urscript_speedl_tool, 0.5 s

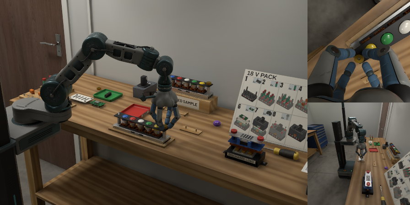R 44 782 1566, 0 100 0, 43 0 90, 31, tips 0 -25 158, 25 0 157, 0 25 158, -25 0 157. Base. Camera 875, 0 40 92, 100 0 0

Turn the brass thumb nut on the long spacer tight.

speedl(in_tool([0.000, 0.000, 0.003, 0.01, 0.01, -2.09]), a=5)
rq_move(208)
set_thumb([0.000, 0.006, 0.000])
set_index([-0.003, 0.000, 0.000])
set_middle([0.000, -0.005, 0.000])
set_ring([0.004, 0.000, 0.000])
set_base([0.000, 0.000, 0.000])
